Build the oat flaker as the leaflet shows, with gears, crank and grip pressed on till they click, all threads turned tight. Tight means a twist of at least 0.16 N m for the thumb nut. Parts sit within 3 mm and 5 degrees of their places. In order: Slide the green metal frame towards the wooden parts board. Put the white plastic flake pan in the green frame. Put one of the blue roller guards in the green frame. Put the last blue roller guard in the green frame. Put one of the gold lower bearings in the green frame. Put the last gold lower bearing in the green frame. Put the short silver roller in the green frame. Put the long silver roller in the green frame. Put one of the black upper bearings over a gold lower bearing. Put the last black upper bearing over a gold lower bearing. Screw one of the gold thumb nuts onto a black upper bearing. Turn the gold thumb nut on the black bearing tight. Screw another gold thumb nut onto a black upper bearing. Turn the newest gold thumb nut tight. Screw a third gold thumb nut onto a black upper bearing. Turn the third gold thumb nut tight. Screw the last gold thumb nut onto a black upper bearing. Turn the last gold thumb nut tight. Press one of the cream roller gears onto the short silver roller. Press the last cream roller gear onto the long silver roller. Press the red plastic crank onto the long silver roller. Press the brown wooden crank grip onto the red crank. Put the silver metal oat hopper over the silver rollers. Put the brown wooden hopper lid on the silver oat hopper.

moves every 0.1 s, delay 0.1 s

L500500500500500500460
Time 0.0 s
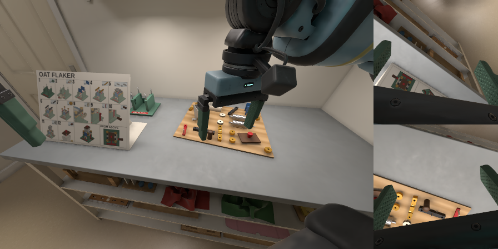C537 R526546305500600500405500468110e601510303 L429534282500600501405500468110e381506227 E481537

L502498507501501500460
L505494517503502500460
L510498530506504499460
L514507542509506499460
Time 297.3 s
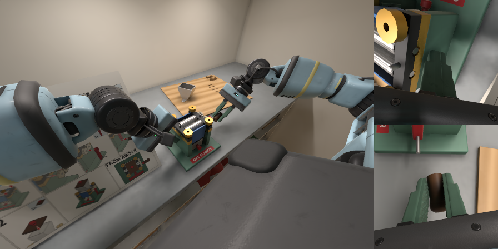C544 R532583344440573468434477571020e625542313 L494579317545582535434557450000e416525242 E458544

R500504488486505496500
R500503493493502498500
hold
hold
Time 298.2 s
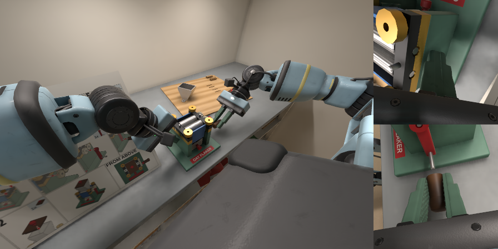C544 R530585337441567456440499580020e624542314 L494579317545582535434557450000e416525242 E458544

R493500495
R496500497
hold
hold
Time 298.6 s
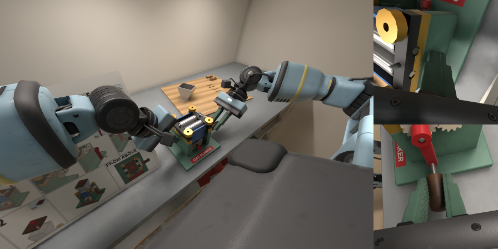C544 R528585335441567456440499580020e623542315 L495579317545582535434557450000e416525242 E458544

hold
R497500497
R492500494
R491500494
R493500495
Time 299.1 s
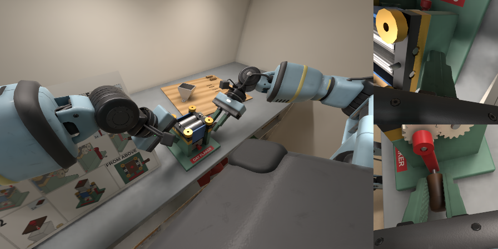C544 R526585333441568456440499580020e623542316 L494579317545582535434557450000e416525242 E458544

hold
R499500499
hold
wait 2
R500500500500500500511
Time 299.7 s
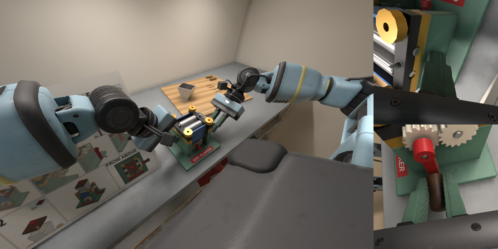C544 R524585332441568456440499580020e622542316 L494579317545582535434557450000e416525242 E458544

hold
hold
hold
R504501504
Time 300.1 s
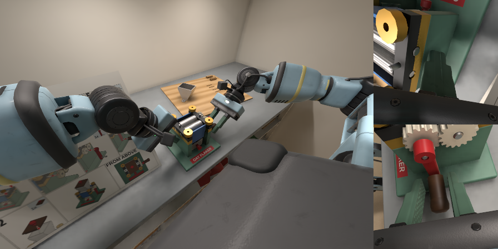C544 R524585332441568456440499580031e623542316 L495579317545582535434557450000e416525242 E458544

R510502508
R515503511
R518503513
R517502513
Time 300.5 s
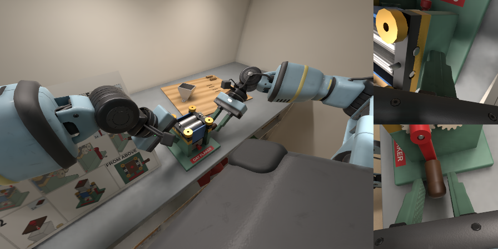C544 R529586336441568456440499580031e623542315 L494579317545582535434557450000e416525242 E458544

R513502510e503503498
R508502506
R504501504
R502500502
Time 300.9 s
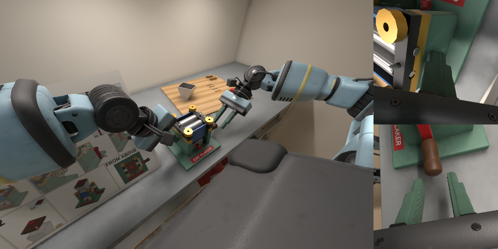C544 R534586339441567456440499580031e625542314 L495578316545582535434557450000e416525242 E458544

R501500501
R501500500500500500469
hold
hold
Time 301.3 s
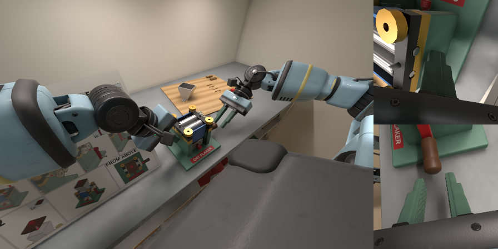C544 R534586339441568456440499580019e625542314 L495578316545582535434557450000e416525242 E458544

hold
hold
R497500499
R494500496
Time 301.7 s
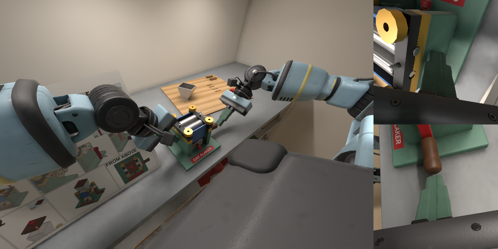C544 R534586339441568456440499580000e625542314 L495578316545582535434557450000e416525242 E458544

R491501495
R489500494
R487500491
R486500489
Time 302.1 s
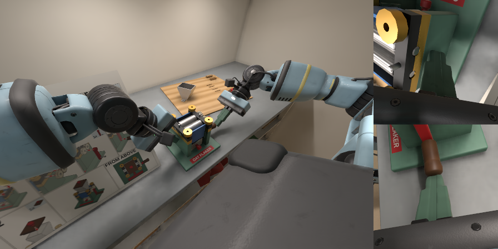C544 R532586339441568457441499580000e624542314 L494578316544583535434556450000e416525242 E458544

R486499489
hold
R491500491
R496500494
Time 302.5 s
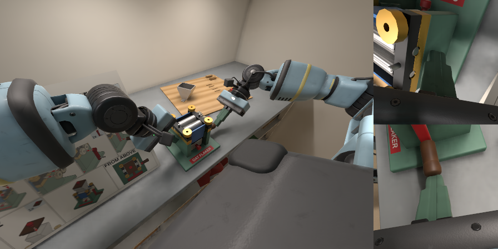C544 R531586338441569458441499581000e624542314 L494578316544583534434556450000e415525241 E458544

R500500497
R504500501
R505501502
R504501502499500501531
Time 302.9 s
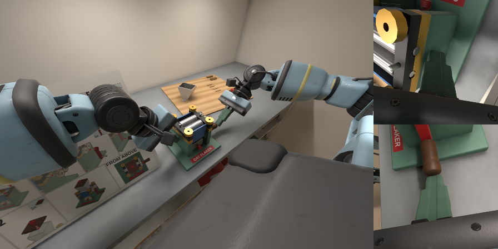C544 R533586339441568456440499580000e625542314 L495578317545582535434557451000e416525242 E458544

hold
hold
hold
hold
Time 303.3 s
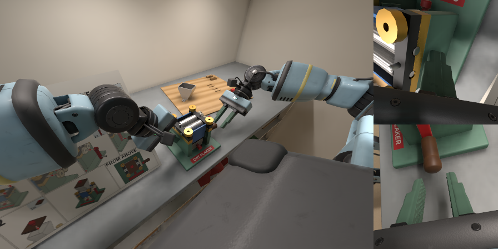C544 R534586339441567456440499580031e625542314 L495578316545582535434557450000e416525242 E458544

hold
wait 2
R494499496
R487498491
R483498488
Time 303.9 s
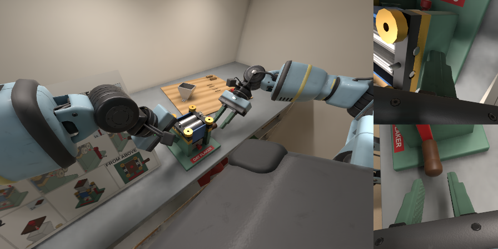C544 R532585338441567456440500580031e625542314 L495578316545582535434557450000e416525242 E458544

R483498487
R485498489
R488498491
R493499495
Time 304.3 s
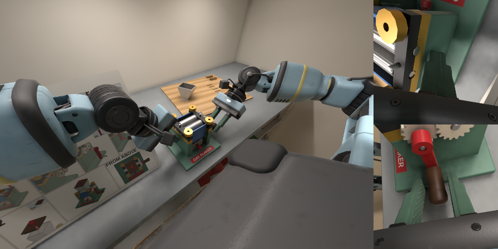C544 R525584333441567456440500580031e623542316 L495578316545582535434557450000e416525242 E458544

hold
hold
R501500501500500500469
hold
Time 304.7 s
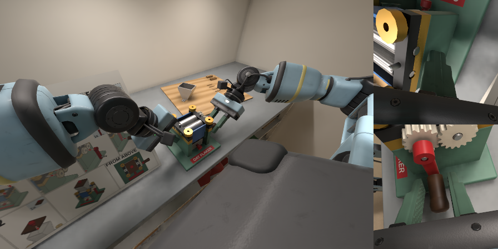C544 R524584332441567456440500580031e622542316 L495578316545582535434557450000e416525242 E458544

hold
hold
hold
R502501502
R503501503
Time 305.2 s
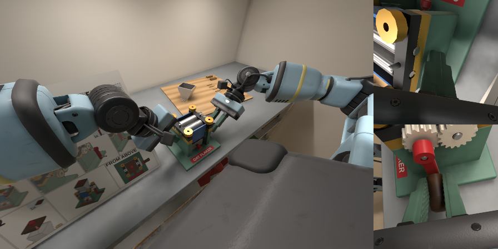C544 R524584332441567456440500580019e622542316 L495578316545582535434557450000e416525242 E458544

hold
R502501502
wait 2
R503501502500500500512
hold
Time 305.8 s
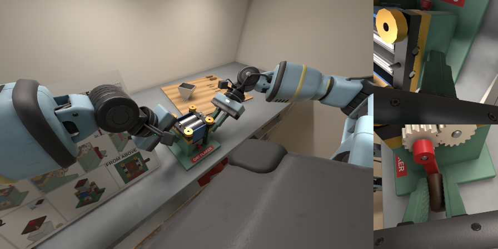C544 R525584332441567456440499580020e623542316 L495578317545582535434557450000e416525242 E458544

R501500501
hold
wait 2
R506493505 L494500495
R511487511 L485498488
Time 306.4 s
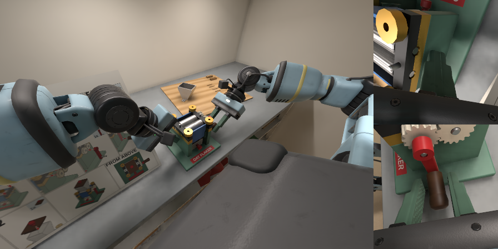C544 R525584333441567456440499580031e623542316 L495578316545582535434557450000e416525242 E458544

R507484518500503497500 L478493481499498501500e481491481
R498483526499506492540 L474487475497497501500e480484476
R488485537498510486540 L468483468495496502500
R481489547498516480539e462499535 L463481463493495503500
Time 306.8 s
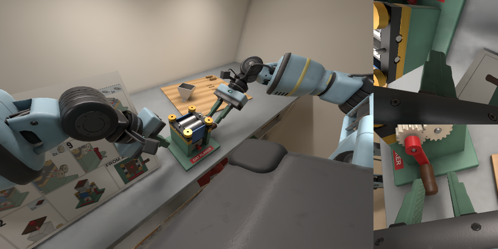C544 R527578341443570458443503582037e621542318 L486575309543583535435555448000e408522235 E458544

R478490552499521475500 L461479461493494503500
R478491553500524473500e449490535 L461479460492493503500
R479492553502526474500e446486530 L460481459491493503500
R480490553504528475500e444483525 L460479459492493504500
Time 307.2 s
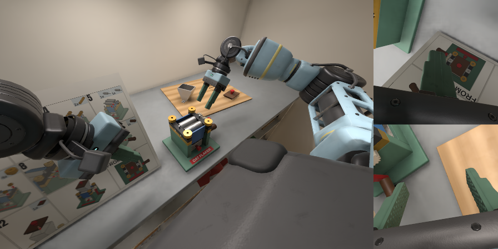C544 R519575363460586470473521594076e601541334 L469568292537588530438547437000e398515218 E458544

R479491553506529476500 L460479459492492505500
R479491553508528478500 L460479460491491505500
R480496550508525482500 L460480461491491505500e493491458
R482501545508521486500 L461480461491491505500
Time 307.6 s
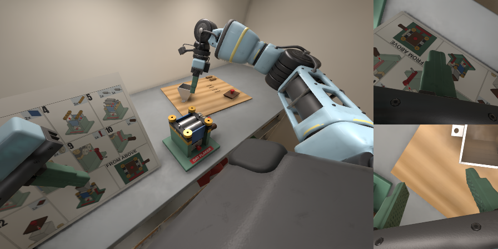C544 R510570386484598489521515597076e575534343 L451558274528593523445535425000e391511198 E458544

R487505534507514490500 L461479460492491505500e494503463
R491506523505509493500 L460478460492491506500e492510466
R496506513 L459480459492490506500e494511468
L459479460493490506500
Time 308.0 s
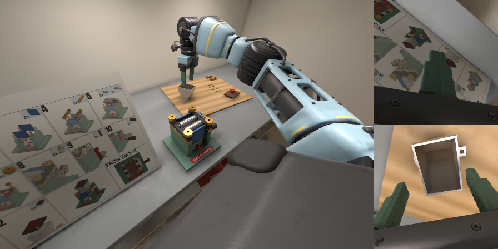C544 R504571401498600499544502590076e553530343 L434549257518597515454522414000e389511181 E458544

R501501501501500500500 L460479460493491506500
L460479460493492506500
L459478460494492506500
L460479461495492506500e505502471
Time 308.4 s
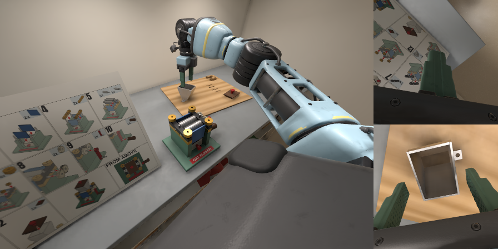C544 R503571402499600500545500589076e551530343 L416540239508599508465510407000e388513167 E458544

L462486462496493505500e505505472
L465493465496495504500e505507472
L473501474497496503500e506503478
L482504483498497502500e505502483
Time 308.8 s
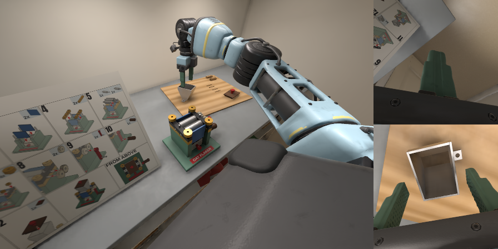C544 R503571402499600500545500589076e552530343 L400533222501600502474502403000e390516154 E458544

L491504492
hold
hold
L500500500
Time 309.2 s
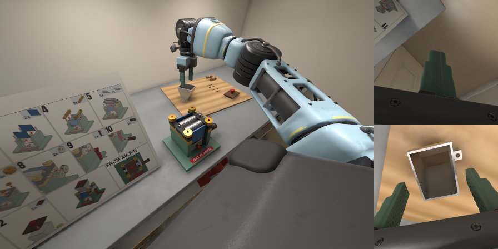C544 R503571402499600500545500589076e552530343 L395535218499600500477500403000e391517149 E458544

R500501500
R499507500
R499514500
R500519501
R500520500
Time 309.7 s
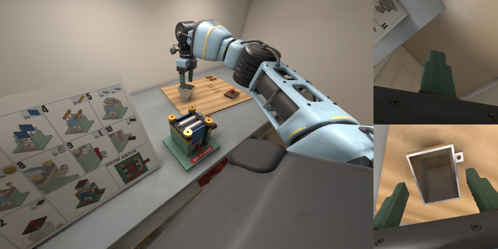C544 R503575402499600500545500589076e552532343 L395535218499600500477500403000e391517149 E458544

R499518500
R500513500
R500506500
hold
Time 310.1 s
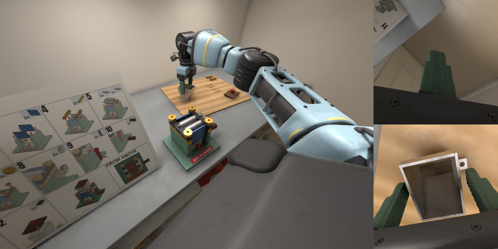C544 R503582402499600500545500589076e553535344 L395535218499600500477500403000e391517149 E458544

R500500500
R500500500500500500460
R500500500500500500460
R500500500500500500460
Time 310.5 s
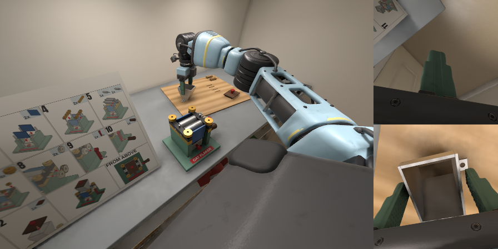C544 R503583402499600500545500589067e553536344 L395535218499600500477500403000e391517149 E458544

R500500500500500500490
R500500500500500500490
R500500500500500500490
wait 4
R501490498
R501479493500501500500
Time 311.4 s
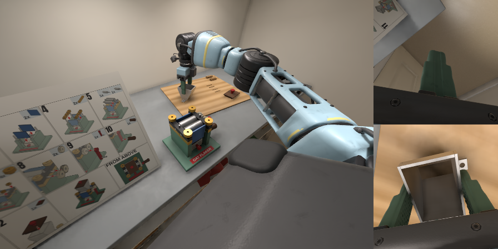C544 R503582402499600500545500589058e553536344 L395535218499600500477500403000e391517149 E458544

R500470482500503500500e517484499 Le500500501
R501467469500505500500e526482498
R502467459500506500500
R502469452499507500500
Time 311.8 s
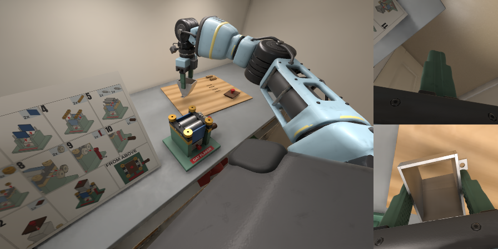C544 R504569392499600501550500587058e561529343 L395535218499600500477500403000e391517149 E458544

R502471448499508500500
R502471447499509500500
R502472447499510500500
R502471447499510500500
